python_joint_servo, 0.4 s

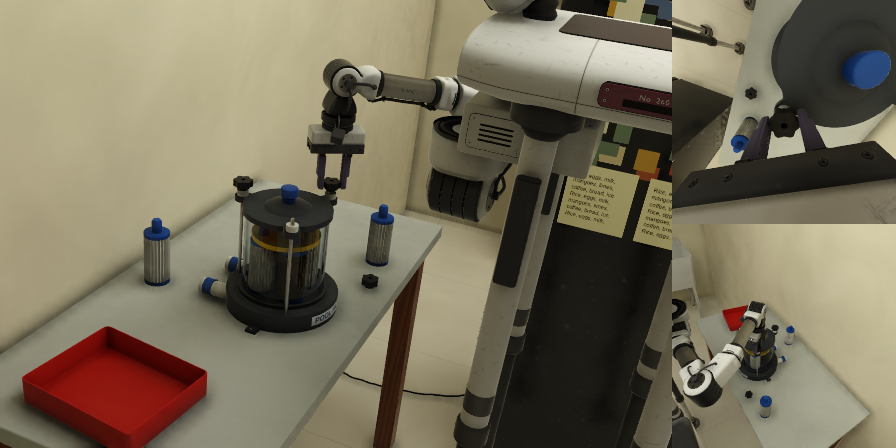R joints 94 95 -74 133 -75 98 -85, 543 -151 262, 0 0 -100, 80 60 0, 37. Torso joints 664. Base. Camera -6 1224 880, 32 -84 -43, -91 -40 9
arm.servo_j([1.632, 1.664, -1.295, 2.321, -1.317, 1.705, -1.490])
arm.gripper.move(0.037)
torso.move(0.664)
base.move(0.000, 0.000, 0.000)

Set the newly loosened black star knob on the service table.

arm.servo_j([1.639, 1.681, -1.292, 2.324, -1.312, 1.695, -2.458])
arm.gripper.move(0.028)
